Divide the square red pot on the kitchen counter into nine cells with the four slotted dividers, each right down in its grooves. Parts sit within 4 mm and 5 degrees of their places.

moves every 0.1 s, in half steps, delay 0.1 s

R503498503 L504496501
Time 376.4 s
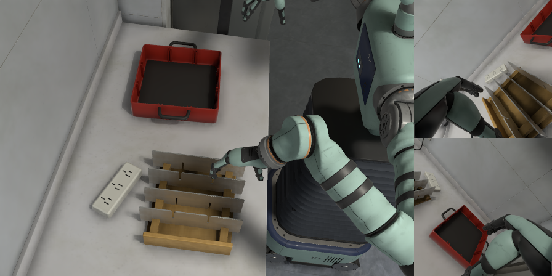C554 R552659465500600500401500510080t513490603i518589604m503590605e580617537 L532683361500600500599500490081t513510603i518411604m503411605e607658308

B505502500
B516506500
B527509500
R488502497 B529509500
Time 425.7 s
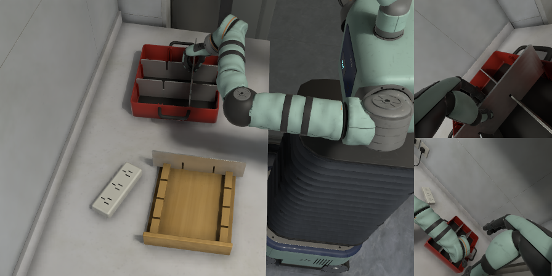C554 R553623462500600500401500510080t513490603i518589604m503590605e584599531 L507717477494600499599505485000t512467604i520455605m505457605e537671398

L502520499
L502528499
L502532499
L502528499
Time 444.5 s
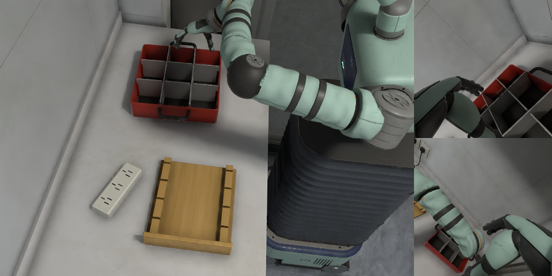C554 R553623462500600500401500510080t513490603i518589604m503590605e584599531 L508695476496600505600504493081t513511603i520411604m506410605e536645398

hold
hold
hold
hold
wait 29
done
